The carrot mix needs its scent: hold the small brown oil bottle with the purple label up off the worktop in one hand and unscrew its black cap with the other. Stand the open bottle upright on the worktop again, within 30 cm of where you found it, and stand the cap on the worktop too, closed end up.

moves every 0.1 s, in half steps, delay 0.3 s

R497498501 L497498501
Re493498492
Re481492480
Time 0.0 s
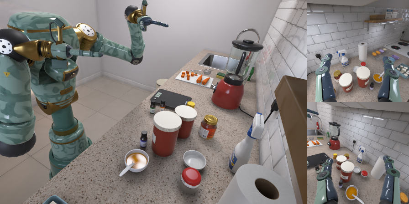C533 R471533348597509522523471407083t500451596i500549597e416589329 L505523407555512417416510446083t500550596i500451597e482572474

Re474488472
R500506500t500507500i500490500e476494480
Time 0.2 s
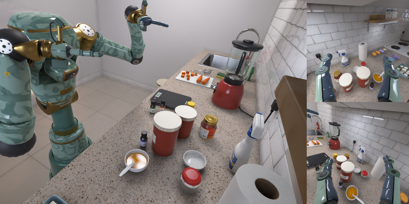C533 R471533349597509522523471407083t500451596i500549597e416589329 L505523407555512417416510446083t500550596i500451597e482572474

R505518504502502501500t500512500i500488500e484510501
R515542510505508503500t500511500i500489500e486532524
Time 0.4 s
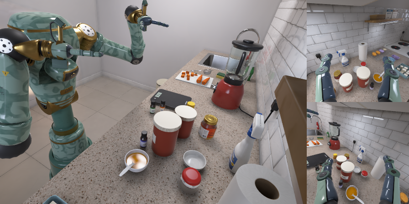C533 R471533349597509522523471407083t500450596i500549597e414588327 L505523407555512417416510446083t500550596i500451597e482572474

R529570518509512504500t500509499i500491499
R537592524511516505500t500506500i500496500
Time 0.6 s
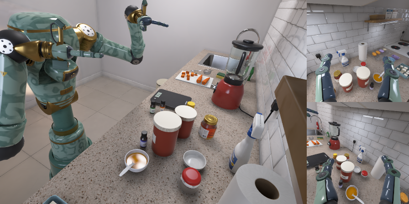C533 R471534349597509521523471407077t500455597i500543598e411588324 L505523407555512417416510446083t500550596i500451597e482572474

R538600527511516505500t500505500i500496500
R534602532511516505500t500504501i500485499
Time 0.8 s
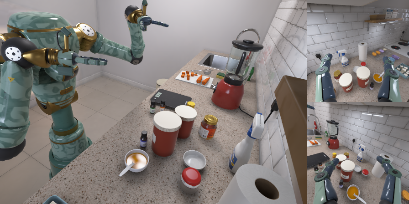C533 R474539350598510518520473406063t500462597i500537597e410591326 L505523407555512417416510446083t500550596i500451597e481572474

R528602534511518505500t500496500i500498500
R520602536511518505500t500500499i500499500
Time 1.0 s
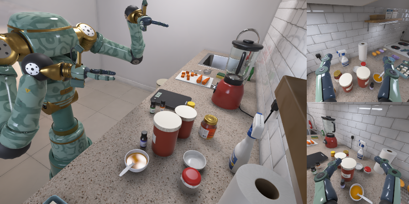C533 R478550352599511513515478404056t500466597i500533597e407598333 L505523407555512417416510446083t500550596i500451597e482572474

R512604539513516506500t500501499i500506500
R506602543513516506500
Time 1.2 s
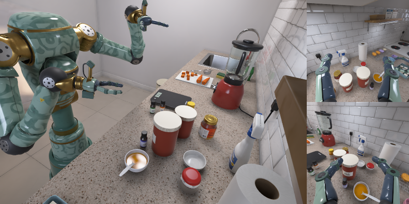C533 R482561356599513507510482402047t500469597i500526597e403604342 L505523407555512417416510446083t500550596i500451597e482572474

R500602542511516505500e449518589
R500604538510516507500i500501500e450510582
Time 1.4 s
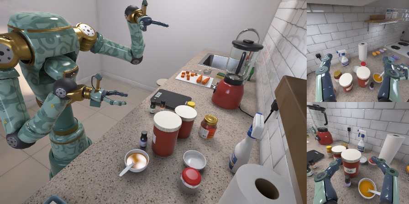C533 R484572360599514502504487401050t500467596i500528597e399610352 L505523407555512417416510446083t500550596i500451597e482572474

R501608529513516506500e460502579
R503604521511516505500e473496567
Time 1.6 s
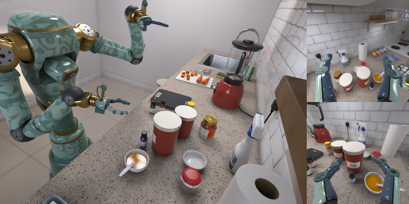C533 R485581363599516498499490400051t500468596i500530597e393613362 L505523407555512417416510446083t500550596i500451597e482572474

R506592512507512503500e485496546
R507574503505508503500e496496522
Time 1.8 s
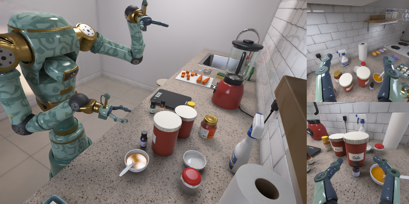C533 R485595368598519491492495400052t500469596i500531597e387614371 L505523407555512417416510446083t500550596i500451597e482572474

R505550498
R501528498
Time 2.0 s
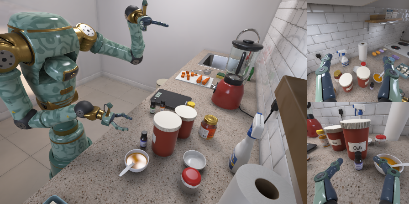C533 R486606370597521487487498401052t500469596i500531597e384614379 L505523407555512417416510446083t500550596i500451597e482572474

hold
hold
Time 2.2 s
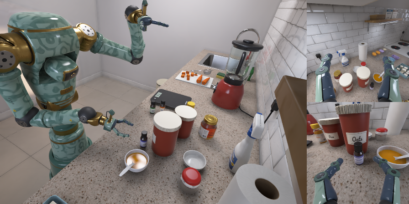C533 R487614370596522485484500401052t500469596i500531597e383614382 L505523407555512417416510446083t500550596i500451597e482572474

hold
hold
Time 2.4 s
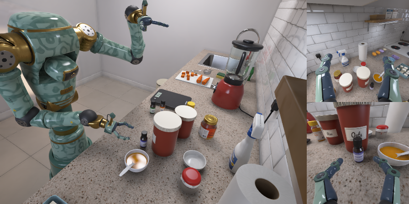C533 R487616370596522485484500401052t500469596i500531597e383613382 L505523407555512417416510446083t500550596i500451597e482572474

hold
R496496498
hold
R496498498
hold
